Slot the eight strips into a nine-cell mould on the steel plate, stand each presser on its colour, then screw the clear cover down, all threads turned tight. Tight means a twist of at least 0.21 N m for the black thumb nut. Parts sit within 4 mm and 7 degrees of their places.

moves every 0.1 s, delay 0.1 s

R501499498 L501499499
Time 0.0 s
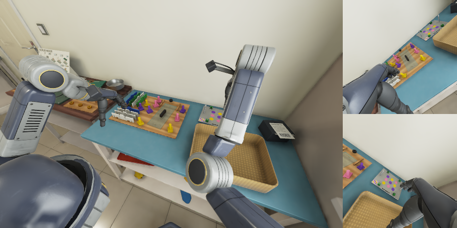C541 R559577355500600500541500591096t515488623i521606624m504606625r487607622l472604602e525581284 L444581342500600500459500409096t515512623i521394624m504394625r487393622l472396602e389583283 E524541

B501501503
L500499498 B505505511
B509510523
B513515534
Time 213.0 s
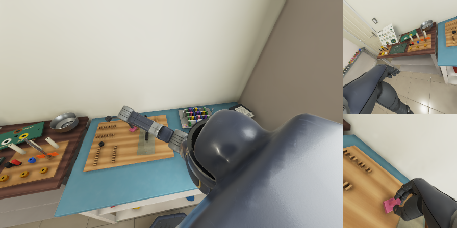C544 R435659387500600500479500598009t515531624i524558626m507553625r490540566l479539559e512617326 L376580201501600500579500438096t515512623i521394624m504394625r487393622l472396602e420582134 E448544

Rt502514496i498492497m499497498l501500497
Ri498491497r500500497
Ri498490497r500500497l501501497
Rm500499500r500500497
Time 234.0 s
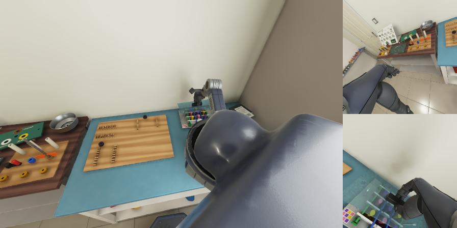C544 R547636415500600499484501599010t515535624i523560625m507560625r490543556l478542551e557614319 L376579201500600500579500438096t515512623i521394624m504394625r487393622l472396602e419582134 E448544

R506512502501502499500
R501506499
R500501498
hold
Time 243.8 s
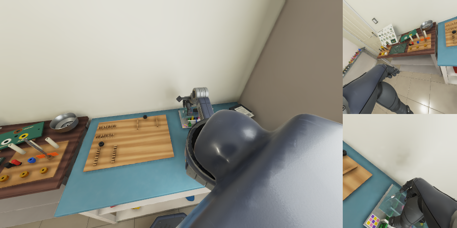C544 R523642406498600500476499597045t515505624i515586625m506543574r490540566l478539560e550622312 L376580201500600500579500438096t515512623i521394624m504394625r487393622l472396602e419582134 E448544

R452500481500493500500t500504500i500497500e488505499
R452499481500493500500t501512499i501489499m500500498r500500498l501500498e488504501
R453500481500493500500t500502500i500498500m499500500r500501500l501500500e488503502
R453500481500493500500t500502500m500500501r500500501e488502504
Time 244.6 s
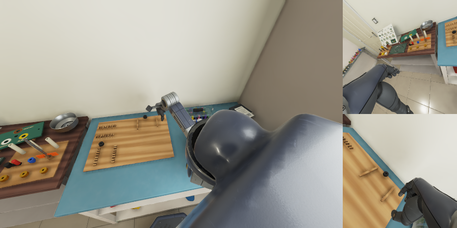C544 R481642390499600500456499590025t515519624i516574625m506543574r490540566l479539560e539625314 L376580201500600500579500438096t515512623i521394624m504394625r487393622l472396602e419582134 E448544

R453500482500494500500e484496512
R453499482500493501500e483494513
R453499481500493501500e481493513
R453500481500493500500e479493514
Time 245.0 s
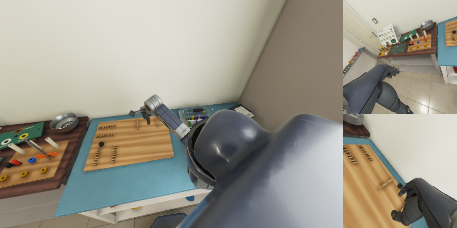C544 R459642382499600500447500585025t515519624i515574625m506543574r490540566l479539560e533623319 L376580201500600500579500438096t515512623i521394624m504394625r487393622l472396602e419582134 E448544

R453500481500493500500e477491514
R453499481500493500500
R453499481501493500500
R453499481501494501500
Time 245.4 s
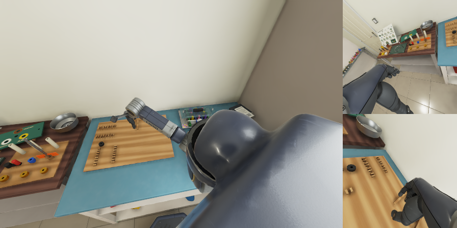C544 R438643373500600500438500579025t515519624i515574625m506543574r490540566l479539560e522619325 L376580201500600500579500438096t515512623i521394624m504394625r487393622l472396602e420582134 E448544

R453499482500494501500
R453499482500493500500
R454500481500493500500e467483507
R454502481500493501500e467483504
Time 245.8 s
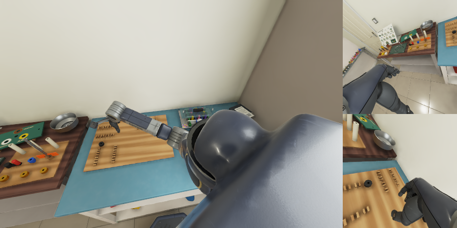C544 R419643366500600500432500573025t515519624i515574625m506543575r490540566l479539560e508614329 L376580201500600500579500438096t515512623i521394624m504394625r487393622l472396602e420582134 E448544

R455506482500493501500
R461513484500494500500
R469518488500495500500
R482518493501496501500
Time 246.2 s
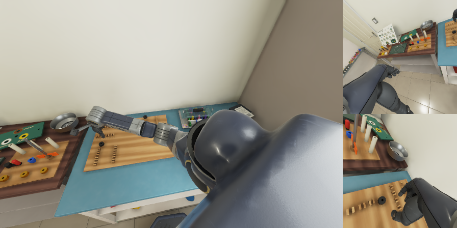C544 R398645358500600500424500565025t515519624i515574625m506543575r490540566l479539560e494607329 L376580201500600500579500438096t515512623i521394624m504394625r487393622l472396602e420582134 E448544

R494515497
R501510500
hold
hold
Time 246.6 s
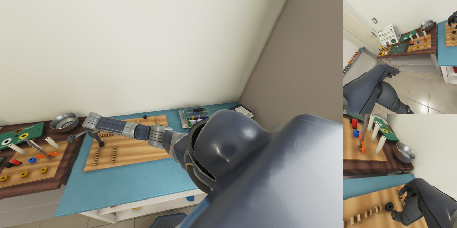C544 R391652355500600501422500562025t515519624i515574625m506543575r490540566l479539560e490607327 L376580201501600500579500438096t515512623i521394624m504394625r487393622l472396602e420582134 E448544

R501499500
R501500500
R502506500
R502513501
R502520501499500500500
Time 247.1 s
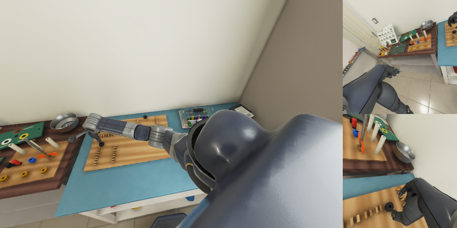C544 R391654356500600501422500562025t515519624i515574625m506543575r490540566l479539560e490607326 L376580201501600500579500438096t515512623i521394624m504394625r487393622l472396602e420582134 E448544

R502523500
R502520500
R501514500t500505500i500496500
R501510500i500495500
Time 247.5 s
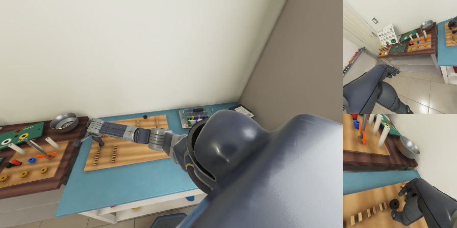C544 R392663356500600500422500562025t515519624i515574625m506543575r490540566l479539560e490609324 L376580201501600500579500438096t515512623i521394624m504394625r487393622l472396602e420582134 E448544

R502508500t500505500i500495500
R502505500t500504500i500495500
Rt500504500i500495500
Rt500504500i500495500
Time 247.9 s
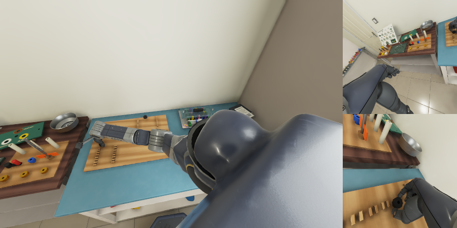C544 R392667356500600500422500562016t515525624i516569626m506543575r490540566l479539560e490610323 L376580201501600500579500438096t515512623i521394624m504394625r487393622l472396602e420582134 E448544

Rt500501500i500498500
Rt500505498i500494498m500500499r500500499l500500499
Rt500510497i501490497m500500497r500500497l500500497
Rt500512497i501489497
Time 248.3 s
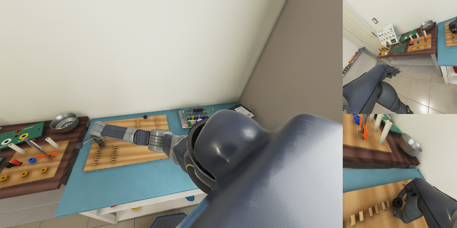C544 R392667356500600500422500562014t515526624i515567626m507543574r490540566l479539559e489610323 L376580201501600500579500438096t515512623i521394624m504394625r487393622l472396602e420582134 E448544

R502500501m500500497r500500497l501501497
Rm500500497r500500497
Rm500500497r500500497l501501498
R501499500m500500497r500500497l500500498
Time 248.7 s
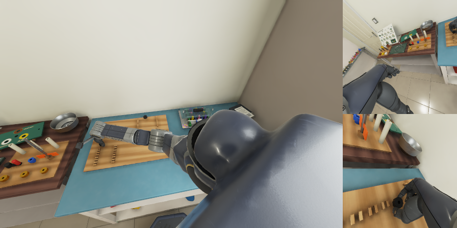C544 R392667356500600500422500562013t515527624i515566625m507544570r490540562l479540555e490610323 L376580201501600500579500438096t515512623i521394624m504394625r487393622l472396602e420582134 E448544

hold
R501495500i502489497m500500497r500501497l500500498
R501489500
R502479500m500500497l500501498e502495507
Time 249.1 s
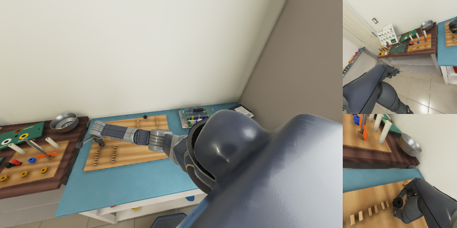C544 R392666356500600500422500562013t515527624i515566625m507544566r490541558l479540553e490610323 L376580201501600500579500438096t515512623i521394624m504394625r487393622l472396602e420582134 E448544

R503470501m500500497r500501498e503493510
R508461503e505493511
R514454506t501511497m500501499r499501499l500501499e509493512
R523455510e515495513
